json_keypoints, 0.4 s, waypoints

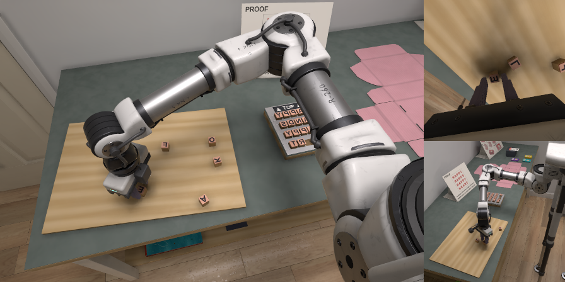R 528 326 44, -1 0 -100, 86 -51 0, 31. Base. Camera 244 208 612, 55 -13 -83, -24 -97 0
{"arm": {"points": [529.0, 326.6, 164.2, 506.4, 339.3, 44.3, 550.1, 313.5, 44.0]}, "base": [0.0, 0.0, 0.000]}

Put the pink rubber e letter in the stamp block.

{"arm": {"points": [528.8, 326.6, 154.3, 506.3, 339.5, 34.4, 549.9, 313.6, 34.2]}}
